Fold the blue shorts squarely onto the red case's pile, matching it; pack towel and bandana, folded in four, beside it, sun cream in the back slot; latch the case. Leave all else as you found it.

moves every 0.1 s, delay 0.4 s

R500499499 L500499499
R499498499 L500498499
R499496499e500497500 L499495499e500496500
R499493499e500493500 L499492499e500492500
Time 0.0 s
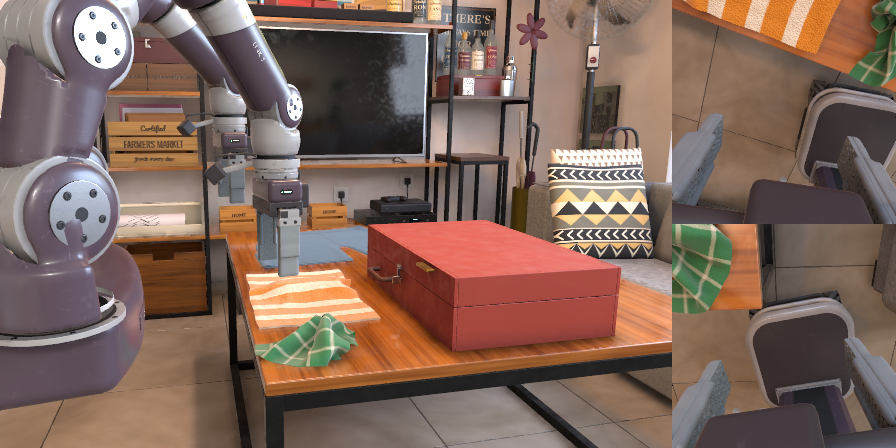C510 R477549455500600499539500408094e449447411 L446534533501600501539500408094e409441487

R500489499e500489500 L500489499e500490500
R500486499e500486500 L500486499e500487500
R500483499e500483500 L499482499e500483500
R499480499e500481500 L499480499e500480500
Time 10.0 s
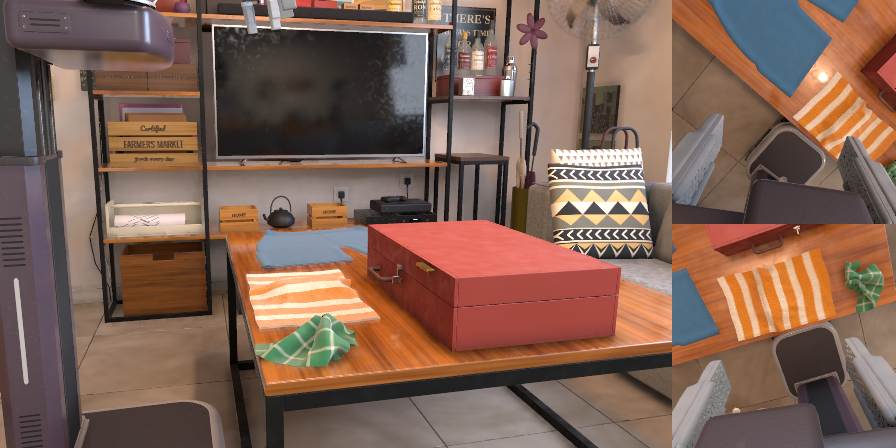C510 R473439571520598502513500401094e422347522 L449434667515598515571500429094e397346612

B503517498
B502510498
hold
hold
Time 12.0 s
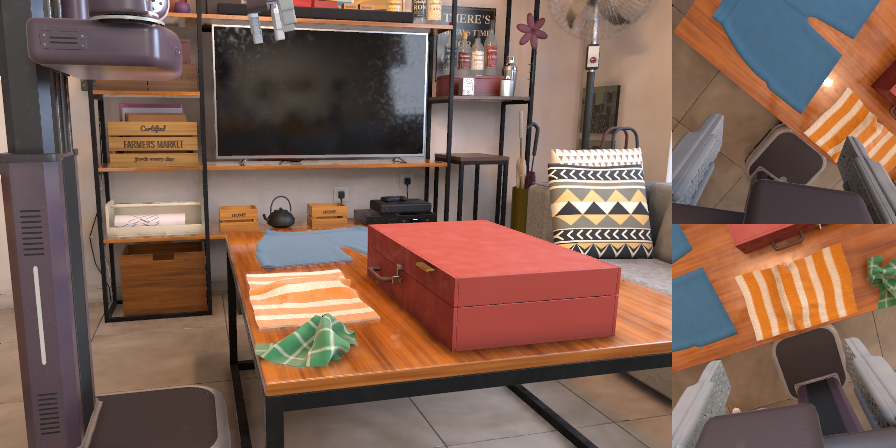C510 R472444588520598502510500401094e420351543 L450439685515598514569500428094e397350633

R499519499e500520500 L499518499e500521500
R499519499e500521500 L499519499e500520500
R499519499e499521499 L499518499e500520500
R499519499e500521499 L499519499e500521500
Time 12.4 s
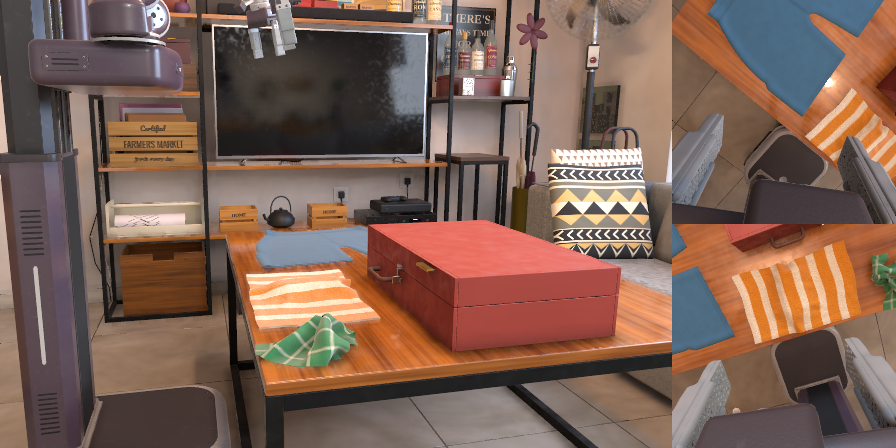C510 R472455588520598502511500401094e421361544 L450450685515598514569500428094e398360633

R499520498e500520500 L499520498e500521500
R499520498e500520500 L499519498e500520500
R499519499e500520500 L500518499e500520500
R499520499e500520500 L499520499e500521500
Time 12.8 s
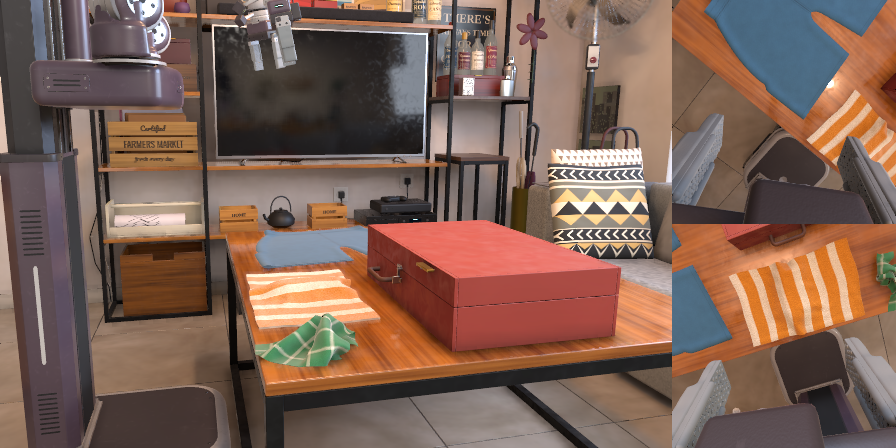C510 R472464588520598502511500401094e420370544 L450459685515598515569500428094e398369633

R499519499e500520500 L499519499e500520500
R500518499e500520500 L499518499e500519500
R500519499e500520500 L499518499e500520500
R499520498e500521500 L499520499e500521500
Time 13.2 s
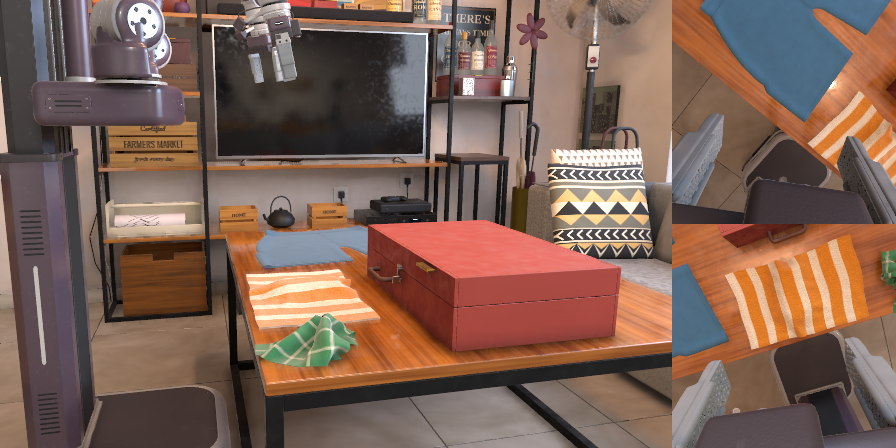C510 R472473588520598502511500401094e420379544 L450468685515598515569500428094e398378633

R499520499e500521500 L500520499e500521500
R499519499e500520500 L500518498e500520500
R499518499e500520500 L499518498e500519499
R499519499e500520500 L499519499e500520500
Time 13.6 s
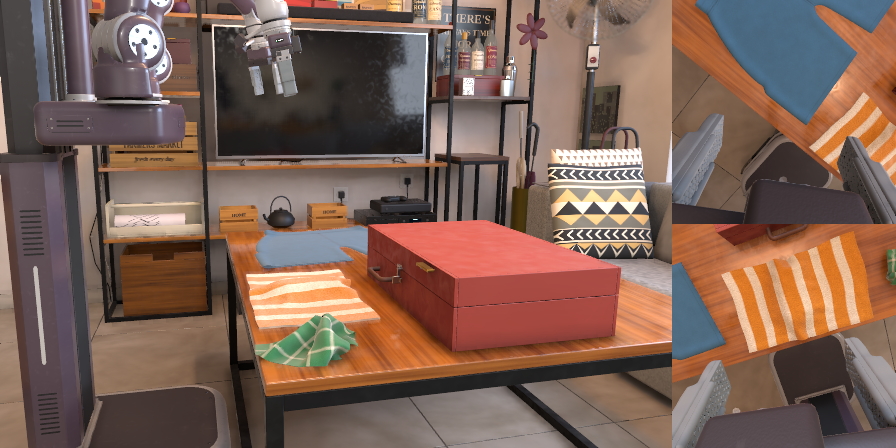C510 R472482588520598502511500401094e421388544 L450477685515598515569500428094e398387633

R499518499e499520499 L499517499e499520500
R499514499e498519498 L499513499e498519498
R499508498e498513498 L499508499e498514498
R499503498 L499503499
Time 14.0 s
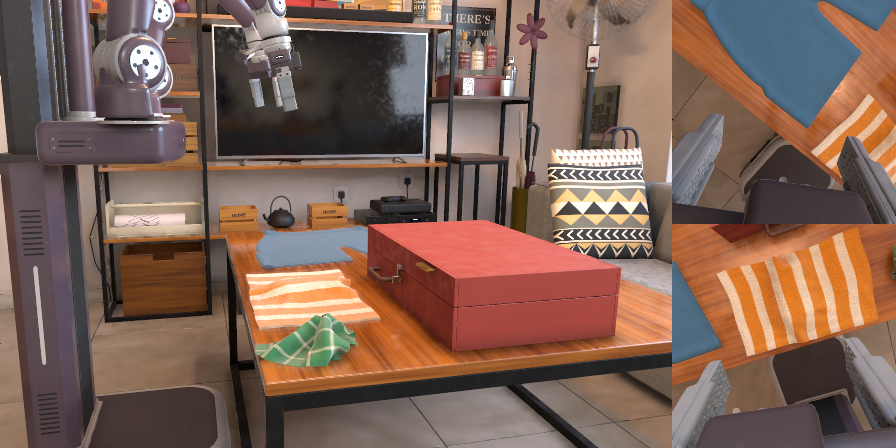C510 R472491588520598502510500401094e420397544 L450486685515598515569500428094e398396633

R500501499
hold
hold
hold
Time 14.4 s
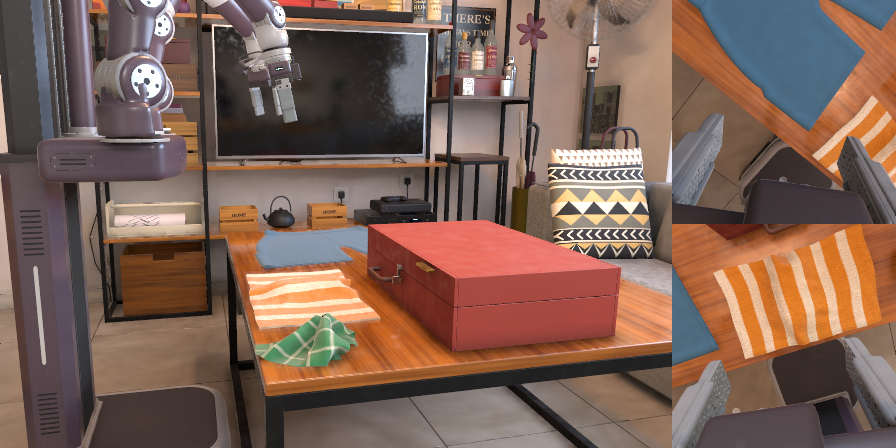C510 R472496588520598502511500401094e420404543 L450491685515598515569500428094e397404633

R497508493499499503497 L506509485499503502497
R494518487499497506500 L513518472498507504494
R495522485499496506496 L516522467498508505500
R495521485498497506494 L516522467498509505497
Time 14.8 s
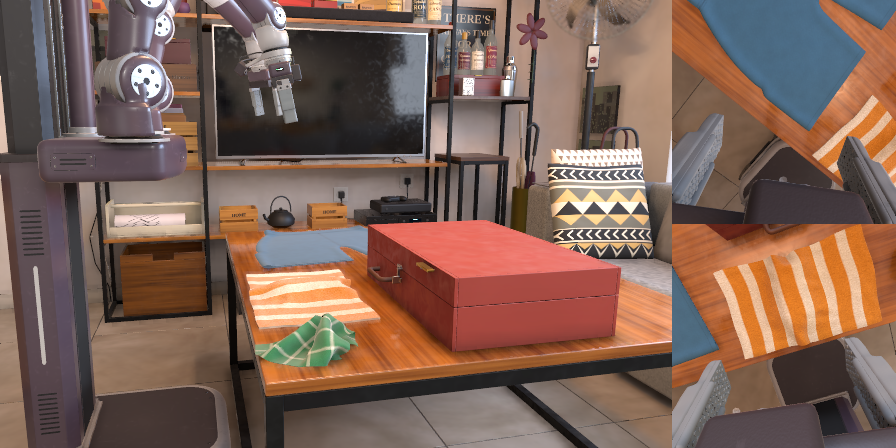C510 R472496588520598502510500401094e420405543 L450491685515598515569500428094e397404633

R494521485498497507500 L515522467497509505500
R494521486498496507497 L515521467497508505497
R494520486498497507500 L515522467498508505500
R494520485498497506497 L515522468498509505497
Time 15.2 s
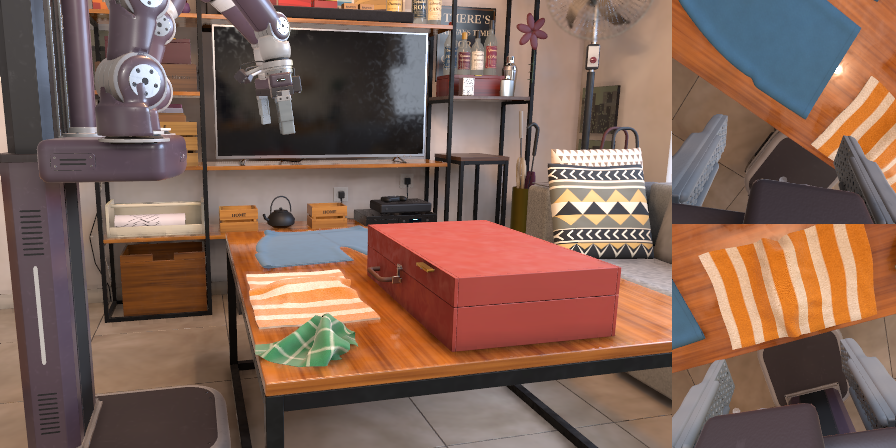C510 R470504583512599501515499401085e422406544 L455499673510599511562502421085e402405632

R494521485498497506500 L515521468497509504500
R493521486498497507496 L515521467497508504496
R494520486498496507500 L515522468497508505500
R494520485498496506497 L515522468497508505497
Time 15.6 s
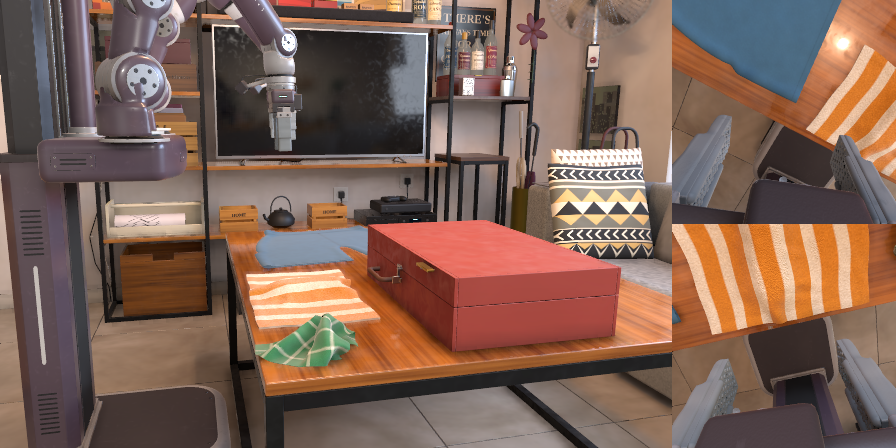C510 R468513577501600498520498402079e427408546 L462509659502600507551505414079e411409631

R494520485498497506500 L515522468497508504500
R494520486498497506497 L515521468497508504497
R494520486498497506500 L516521468497509504500
R494521486498496507497 L516522468497509505497
